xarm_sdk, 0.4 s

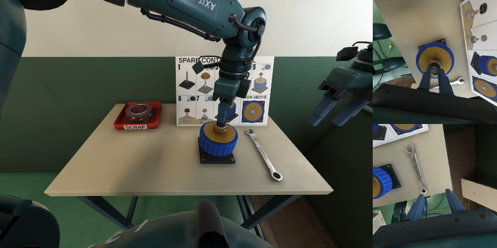R 408 -304 190, 0 0 -100, 14 -99 0, 53. L 427 -53 161, -1 0 -100, 93 -38 -1, 19. Base. Head 8 40. Camera 114 12 384, 76 11 -64, 14 -99 0
right.set_servo_cartesian([407.6, -304.3, 190.0, -179.9, -0.1, 8.0])
right.set_gripper_position(406)
left.set_servo_cartesian([426.5, -53.3, 161.3, -179.5, 0.2, 67.9])
left.set_gripper_position(143)
base.move(0.0, 0.0, 0.0)
head.move(8.1, 40.0)

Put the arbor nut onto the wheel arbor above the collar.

right.set_servo_cartesian([407.5, -304.2, 190.1, -179.8, 0.0, 8.0])
left.set_servo_cartesian([425.5, -53.4, 158.3, -179.5, 0.2, 67.1])
left.set_gripper_position(97)
base.move(0.0, -0.1, 0.0)
